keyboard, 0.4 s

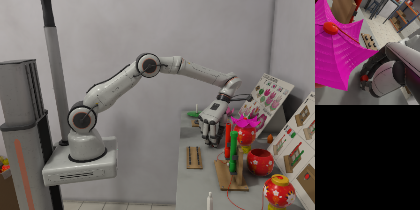R 248 463 999, -1 100 0, -78 0 -62, 12, tips 19 47 177, 35 80 179, 8 82 178, -14 57 90, -30 56 80. Camera 1285, -1 26 96, 100 5 0

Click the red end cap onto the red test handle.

> a7 r40 s8 i2 e6 l4 x12 thumb 1 -1 0 index -1 -1 0 middle 0 -1 -1 ring -1 1 -5 little -1 1 -4
